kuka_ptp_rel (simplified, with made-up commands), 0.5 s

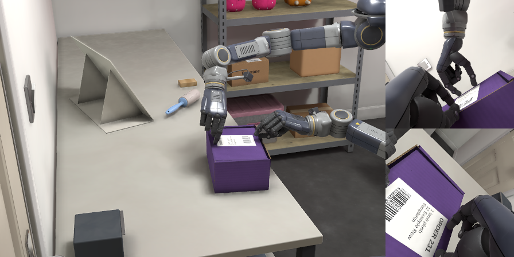R joints 18 81 -81 54 104 -64 -63, 611 -18 116, 17 0 -99, 2 100 1, 21, tips 16 23 124, 15 74 126, 6 44 75, -9 40 66, -22 39 59. L joints 21 -6 -69 103 -86 -48 76, 472 -10 108, 81 -1 -59, -59 -2 -81, 0, tips 21 -47 120, 15 -63 126, 7 -44 74, -10 -40 66, -21 -39 60. Torso joints 558. Base. Camera 798 1401 792, -8 -91 -41, -99 10 -3

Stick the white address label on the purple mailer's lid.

R: PTP_REL {A1 -0.73, A2 0.77, A3 0.05, A4 -0.93, A5 0.27, A6 -1.21, A7 1.30}
R: GRIP(16.6)
R: SET_thumb({thumb_x -0.3, thumb_y 1.3, thumb_z 0.1})
R: SET_index({index_x -0.4, index_y -2.7, index_z -0.7})
L: PTP_REL {A1 -0.88, A2 -4.31, A3 1.84, A4 2.44, A5 -1.91, A6 1.62, A7 -1.94}
L: GRIP(41.8)
L: SET_thumb({thumb_x -3.8, thumb_y -1.2, thumb_z 0.3})
SET_base({forward -0.3, left 0.0, turn_left 0.00})
